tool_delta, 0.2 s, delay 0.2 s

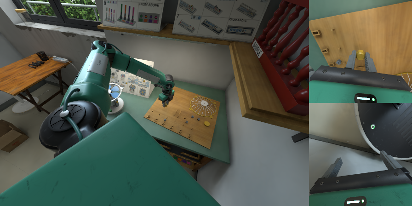R 118 1038 -391, -1 100 1, -8 -1 100, 110. L 83 626 537, 0 100 0, 75 0 66, 25. Base. Head 46 49. Camera 1473, 0 75 66, 100 0 0

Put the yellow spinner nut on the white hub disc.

R500500500 L569434448500501461475 B500500500 E499500
